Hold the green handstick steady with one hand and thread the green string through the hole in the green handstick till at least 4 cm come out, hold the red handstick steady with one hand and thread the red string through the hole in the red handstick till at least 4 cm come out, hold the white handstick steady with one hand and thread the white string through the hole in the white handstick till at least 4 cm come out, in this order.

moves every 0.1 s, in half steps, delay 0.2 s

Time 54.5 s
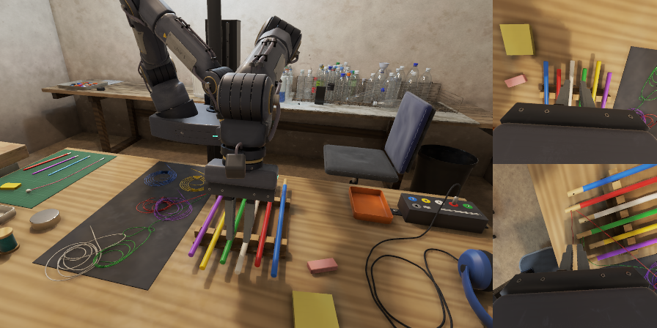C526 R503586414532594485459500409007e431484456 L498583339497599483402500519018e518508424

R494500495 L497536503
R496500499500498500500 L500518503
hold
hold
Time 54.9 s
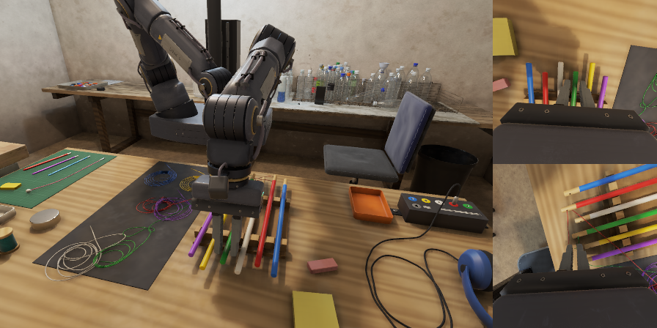C526 R502586412533593486462500408007e429485454 L494591339497599483402500519018e516512422

R499498502 L499498504498500499494
hold
hold
hold
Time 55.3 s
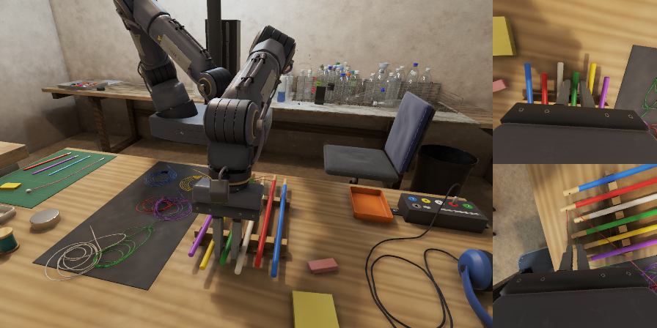C526 R502586412533593487462500407007e428486454 L494591339497599483402500519018e516512422

hold
L499498502500500500496
hold
L497498503500500500497
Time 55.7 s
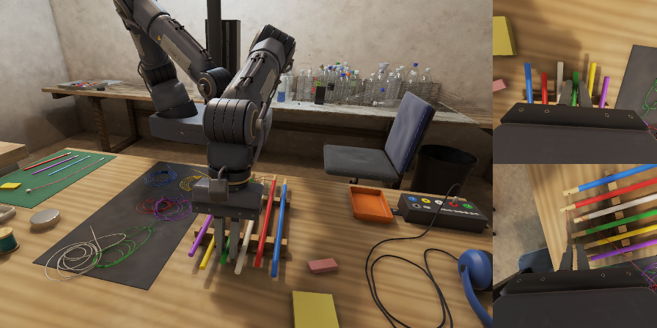C526 R502586412533593487462500407007e428486454 L494591339497598483402501519012e516512422

hold
L499498504
R499500502
R502508501 L499498510
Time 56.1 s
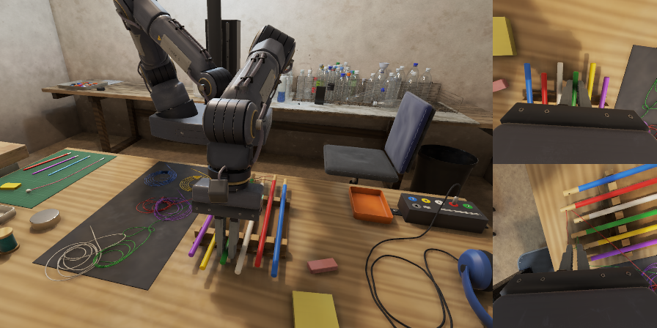C526 R502586412533593487462500407007e428486454 L494591339497598483402501519009e516512422

R506518499 L501498514
R507520501 L501498514
R506518499
R503510500
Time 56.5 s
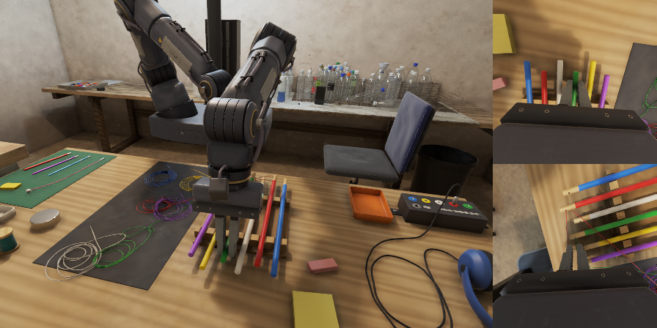C526 R502588412533594487462500407007e429487453 L494591340497598483402500519009e517510423

hold
hold
hold
hold
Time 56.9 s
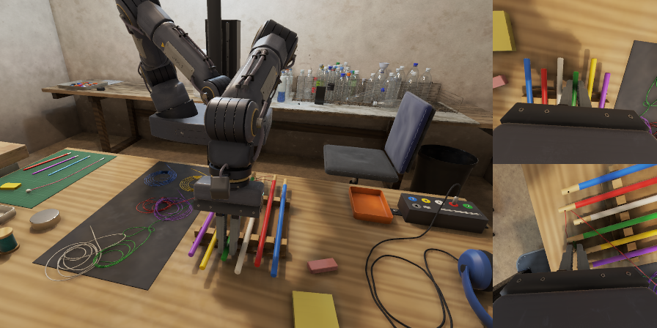C526 R503591411533594487462500407007e431489452 L494591341497598483402500519009e517509423

R499498502500500500497
hold
hold
hold
hold
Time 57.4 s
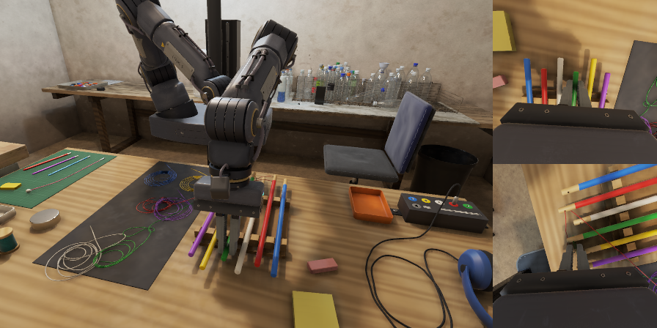C526 R503591411533594487462500407007e431489452 L494591341497598483402500519009e517509423

hold
R494498508498504499500
R486494514498510499500
R479488522500516500500
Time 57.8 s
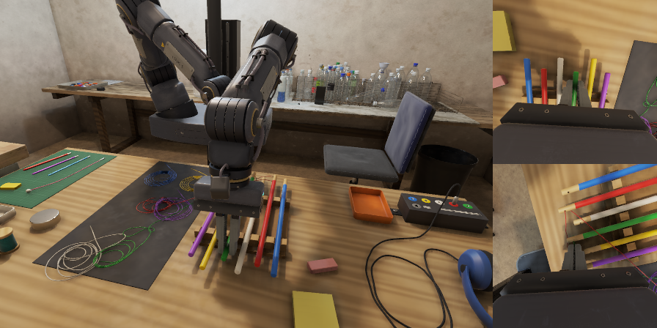C526 R503591411533593487462500408001e431489452 L494591341497598483402500519009e517509423

R477490528500520500500
R478490529500524500500
R481492529500524500500
R486494523502516501500
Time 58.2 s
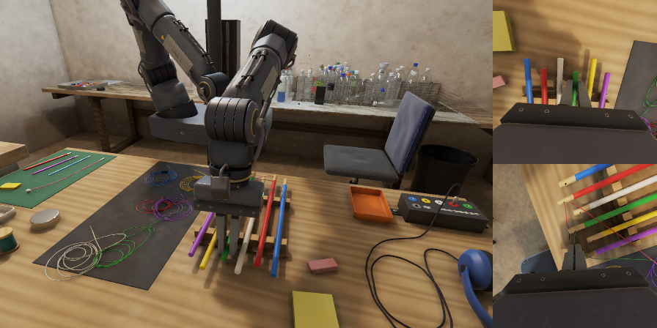C526 R499589416532593482451500413001e431483457 L494591341497598483402500519009e517509423

R493496512502508501500
hold
hold
hold
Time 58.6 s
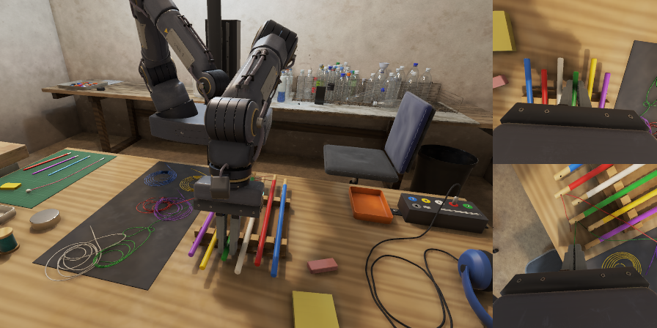C526 R497588419529594480442500419001e434478462 L494591341497598483402500519009e517509423

hold
hold
hold
hold
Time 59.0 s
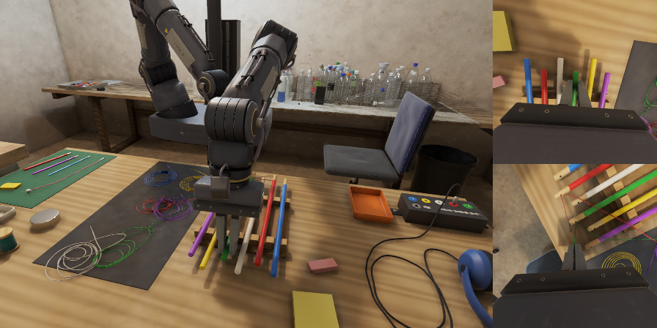C526 R497588419529594480442500418001e434478462 L494591341497598483402500519009e517509423

hold
hold
hold
hold
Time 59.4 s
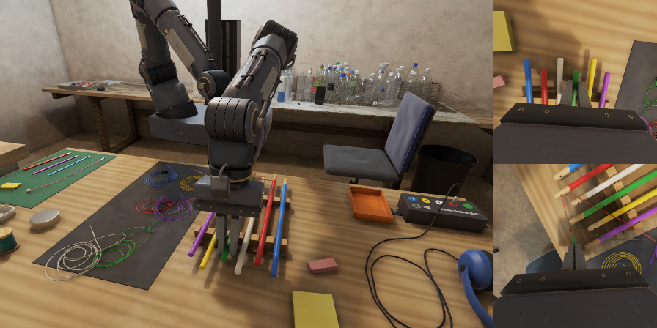C526 R497588419529594480442500418001e434478462 L494591341497598483402500519009e517509423

R499500502498500499508 L499498502500500500509
hold
hold
hold
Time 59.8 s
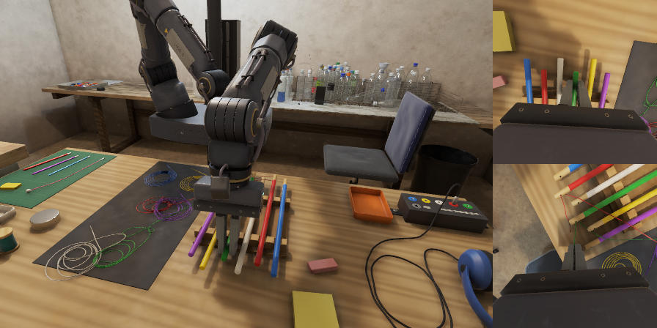C526 R497588419529593480442500418001e434478462 L494591341497598483402500519010e517509423

R497496503
R490482502 L499482504
R480460502 L500460503
R462440492 L509448502
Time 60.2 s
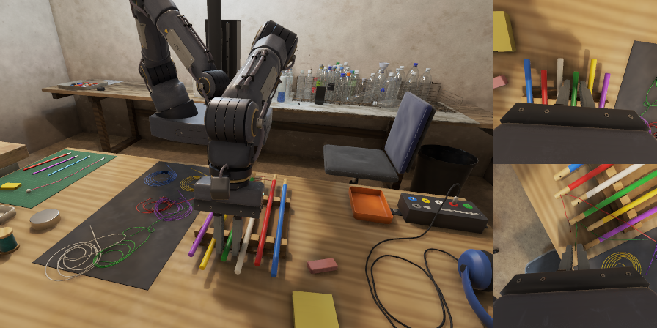C526 R497588419529593479442500418008e434478462 L494591341497599483402500519018e517510423

R444432479500502500500 L522452502
R431450458502506501500 L531470500
R422474440502508501500 L534486500
R418492429500508500500 L526498501
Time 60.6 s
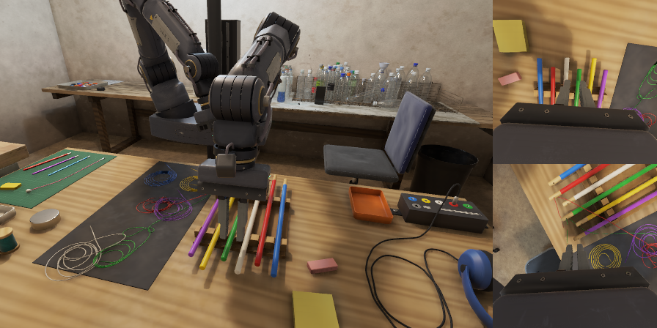C526 R488576416529593479441500419008e424473465 L498582341497598483402501519018e518505424

R418498426500510500500
R420498428500510500500
R420500428499510502500
R418500426499510502500
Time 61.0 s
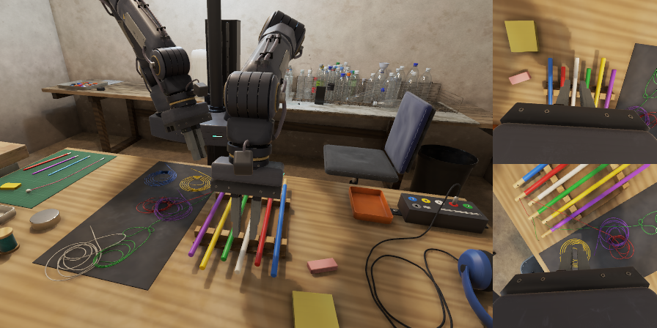C526 R472575400528594478436501423008e412475462 L502582340497598483402500519018e521505425

R418498424502510501500
R421498426500510500500
R420500428499510502500
R420498428499508502500
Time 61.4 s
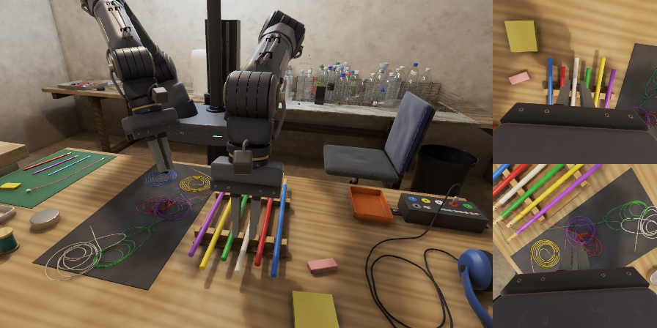C526 R455575384525594477431501428008e405481458 L502582340497598483402500519018e521505425

R418498426500508500500
R420500428500510500500
R421504429500510500500
R435520441499508502500
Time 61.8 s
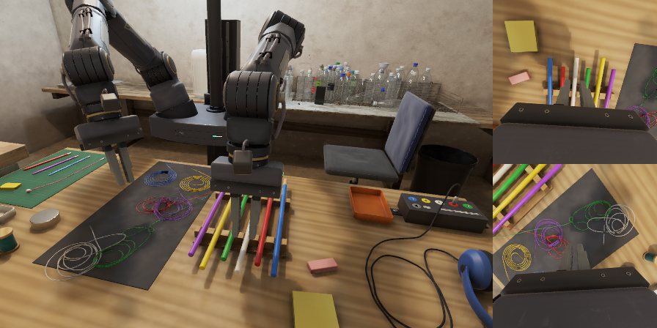C526 R438575368524594475426501432008e399489453 L502582340497598483402500519018e521504425

R452542457499506502500
R475554477
R491554492
R497536500
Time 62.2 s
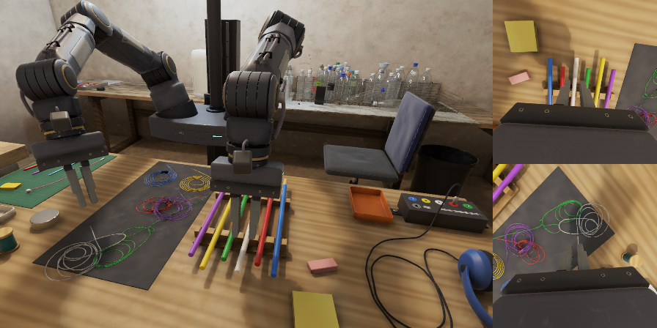C526 R426581357522594474423500436008e398501446 L502582340497598483402500519018e521504425

R500514503
R500500503
hold
hold
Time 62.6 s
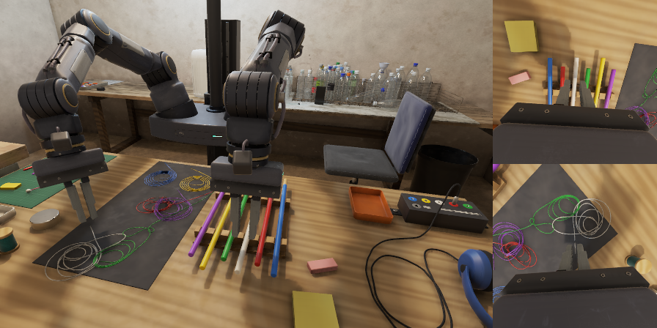C526 R425587356522594474423500436008e397505444 L502582340497598483402500519018e521504425

hold
hold
hold
hold
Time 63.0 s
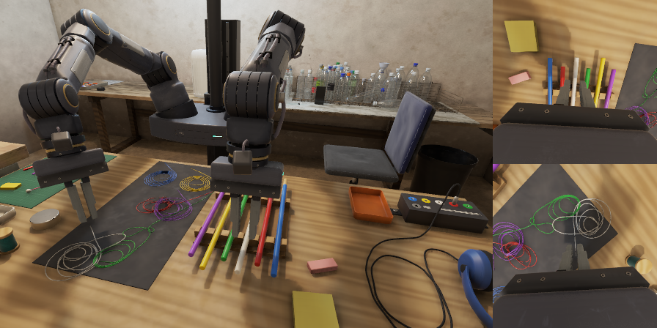C526 R425587356522594474423500436008e397505445 L502582340497598483402500519018e521504425

hold
hold
hold
hold
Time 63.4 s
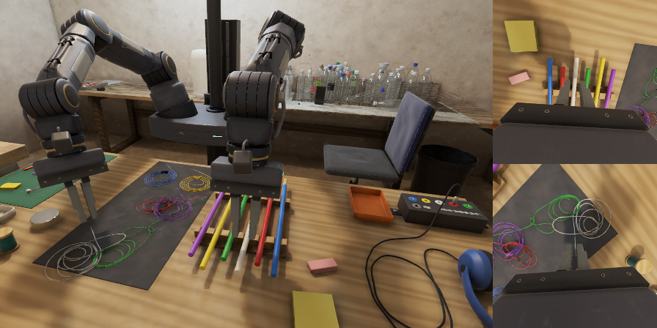C526 R425587356522594474423500436008e397505445 L502582340497598483402500519018e521504425

hold
hold
hold
R500510500 L497520503
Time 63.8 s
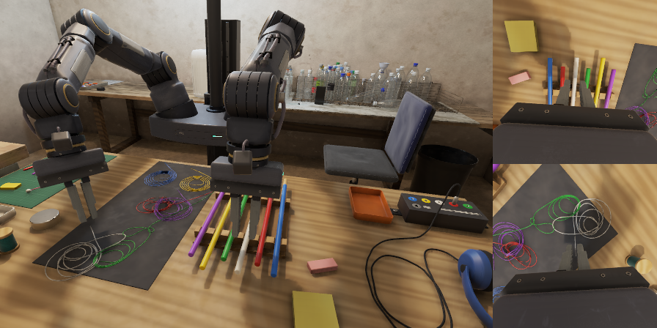C526 R425587356522594474423500436008e397505445 L502582340497598483402500519018e521504425

R500524500 L497542503
R502532501500502500500 L497552503
R502528501 L500540503
R500518503 L500522503
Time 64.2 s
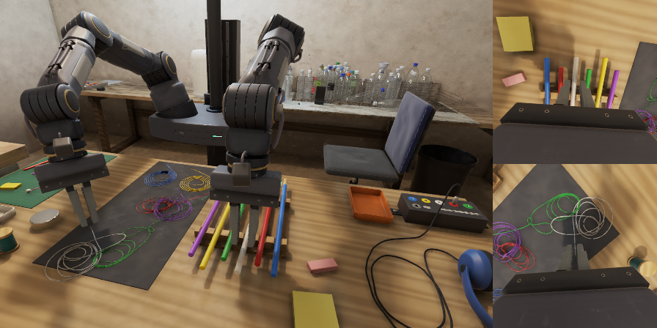C526 R425591356522594474423500436008e398507444 L501587340497599483402500519018e521506424

R499512502
R500506503
hold
hold
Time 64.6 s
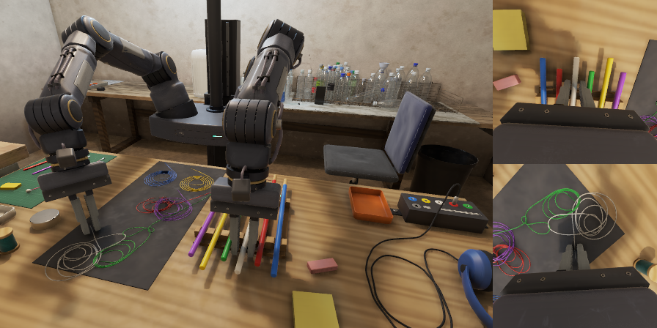C526 R426594356521594473422500437008e398509443 L501592340497598483402500519018e521509423

hold
hold
hold
hold
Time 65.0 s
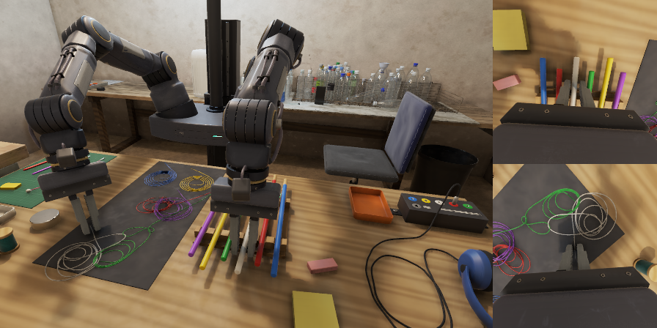C526 R426594356521594473422500437008e398509443 L501592340497598483402500519018e521509423

hold
hold
hold
hold
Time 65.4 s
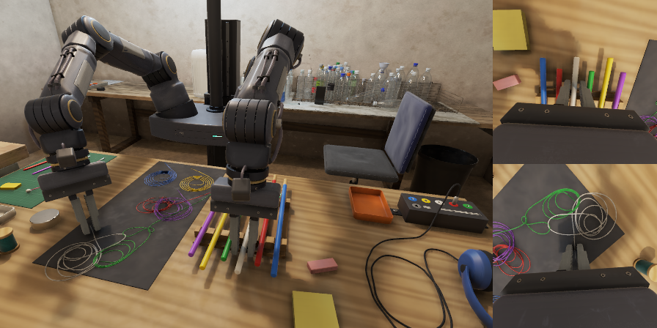C526 R426594356521594473422500437008e398509443 L501592340497598483402500519018e521509423

R500502503500500500497 L500498503500500500494
hold
hold
hold
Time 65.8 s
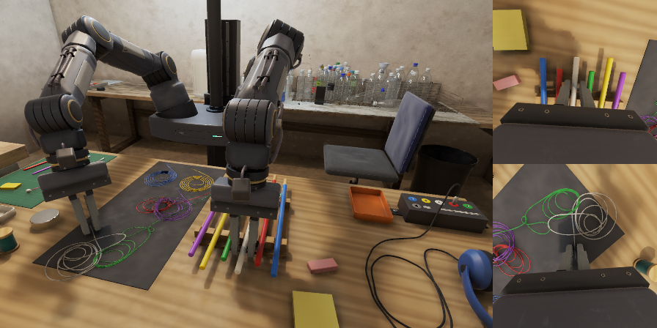C526 R426594356521594473422500437008e398509443 L501592340497599483402500519018e521509423

hold
R500502503500500500497 L499498502500500500496
hold
L497498503499500502497
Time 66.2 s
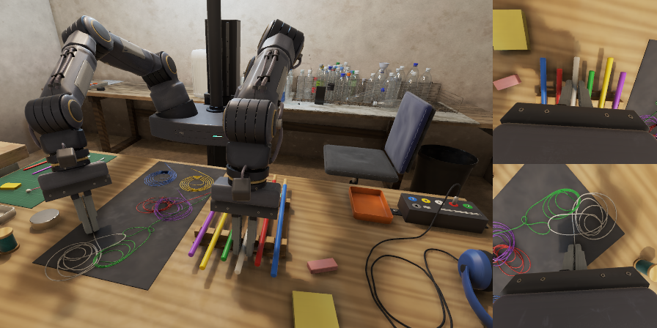C526 R426594356521594473422500437001e398509443 L502592340497599483402500519009e521509423

hold
L500498503500500500500
hold
R500488503 L497498485
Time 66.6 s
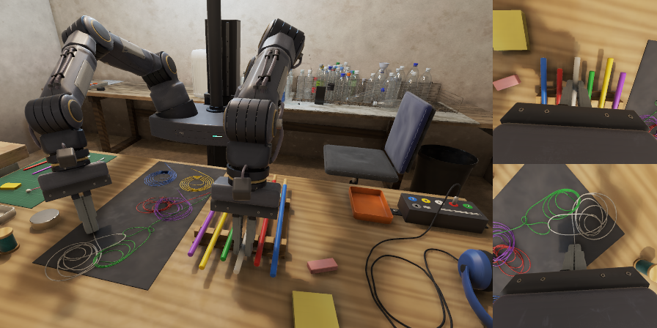C526 R426594356521594473422500437000e398509443 L501592340496598483402500519009e521509423

R500468503 L492494462
R507440504498494499500e494478510 L494466466
R515422510497488500500e493470512 L504430493501496498500
R527422517496480502500e498468514 L520424522502486494500
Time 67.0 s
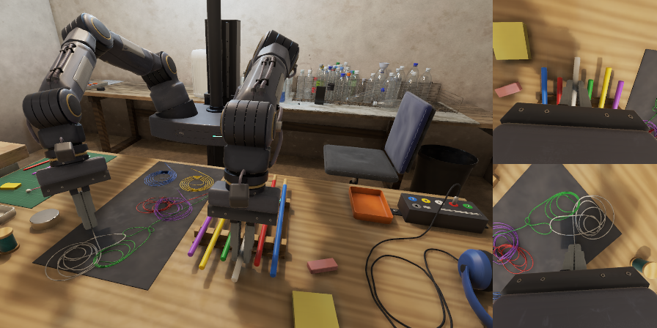C526 R426590356522594474423500437000e398508443 L500591335497599483402500519009e518515421

R542438522494470501500e505474509 L541450545505474491500
R549458523494464501500e505484507 L553480555509468489500
R552468522493462502500 L555494556510466488500
R549472523493462502500 L550502555510466488500
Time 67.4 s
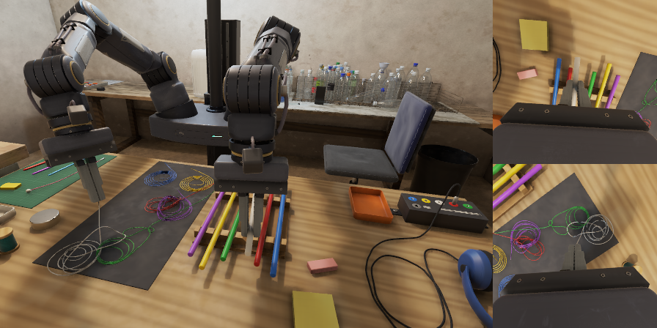C526 R432576359526593475435497424000e397501447 L506579340503599486400504507009e519507424

R548474524493462502500 L549500554509466489500
R548474524494462501500 L548500555510466488500
R546474523494464501500 L548500555510466488500
R546472523492464501500 L545500556510466488500
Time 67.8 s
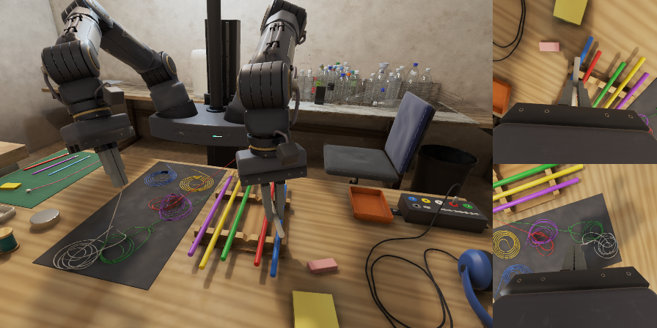C526 R443571363531593478458492410000e398497448 L517579351513599495402512483009e522498428

R548472524492462501500 L544498557510466488500
R546474526493462502500 L541498557510466488500e509488508
R546478526494462501500 L542498556509464489500
R544480529496462502500 L541498557509464489500
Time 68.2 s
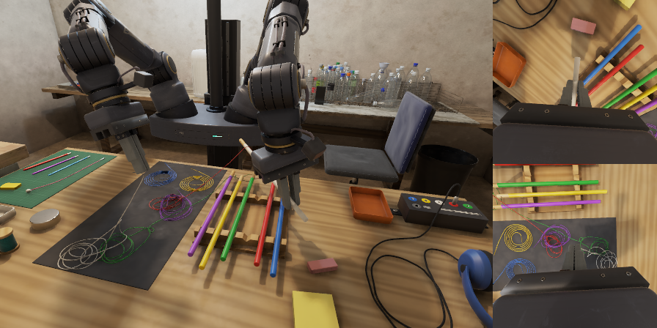C526 R453565368536592482484487402000e399496449 L526579362522597506411523461009e523493431

R541482532496462502500 L536496556510466488500
R539484535496464502500 L534494557510466488500
R536488538496464502500 L534496557510466488500
R534490541497462503500 L534494559510466488500
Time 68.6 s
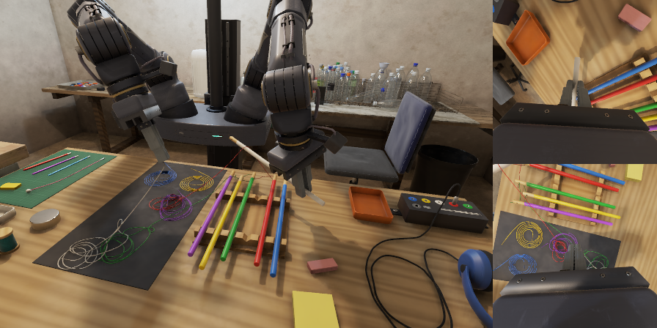C526 R462561374538592489511484402000e402495448 L534579374527594519426533442009e526489433

R531494544500462503500 L531494557509466489500
R527498546500462503500 L529494556509466489500
R524500549500462503500 L529494558510466488500
R521502549502462504500 L528494560510466488500
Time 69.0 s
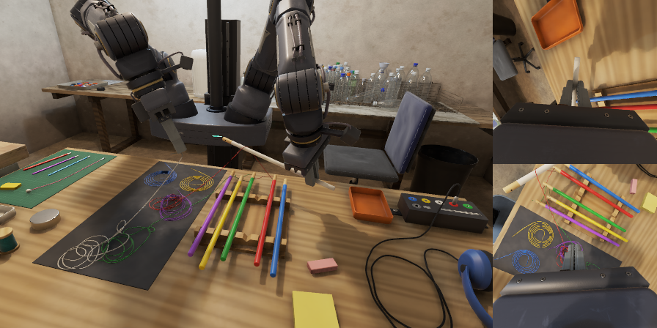C526 R469560382538592498537483409000e403495448 L541578385528591532445542428009e527487435

R519506549502464504500 L527494559509466489500
R516510553502464504500 L528494557509466489500
R514512556503462505500 L525492557509466489500
R511512556503462505500 L522494555509470489500
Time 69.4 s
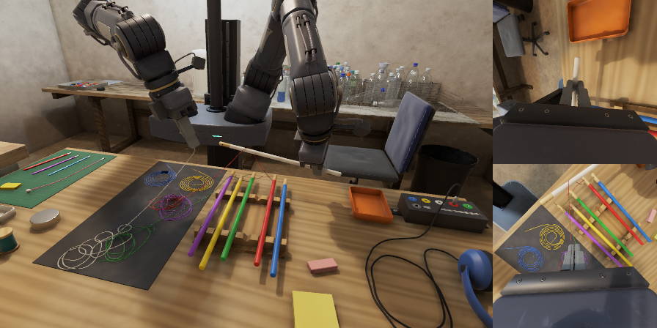C526 R473561392534593509561485422000e405495448 L548578397526586545469551420009e528485437

R512514557503462505500 L523494550509472489500
R512512554503464505500 L518494541506476492500
R511514556505462507500 L515494536505480494500
R509514555505462507500 L506496524504488495500
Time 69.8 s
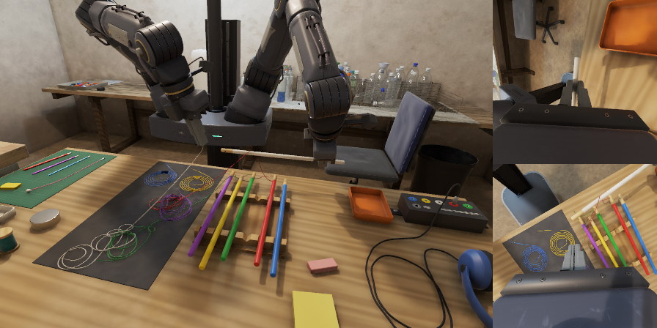C526 R476564403527594519580489441000e407495448 L552577408521581555490558419009e530483439

R509514555505464504500 L501498511
R511514556505462504500
R509512555503464505500
R512512554503464505500
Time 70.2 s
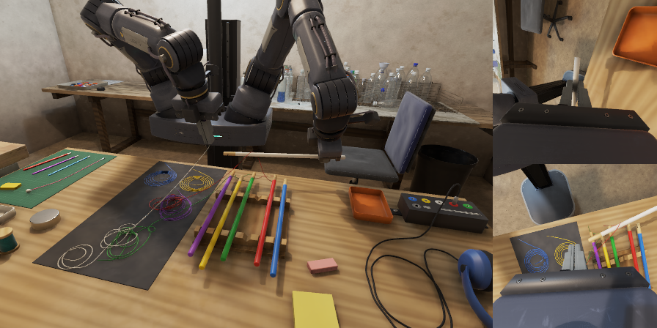C526 R479567414516594528593494465000e410495447 L554577412519579558498560420009e531483439

R513514553503464505500
R524516533503470505500
R539518509502478504500
R542516491502488501500
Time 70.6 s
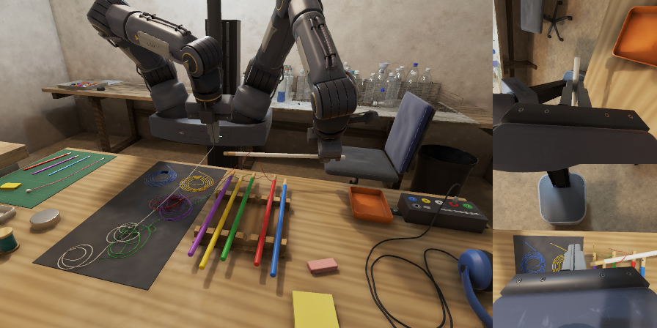C526 R481571425504594533600499490000e414495447 L554576412519579558498560420009e531483439

R534512484
R522506487
hold
hold
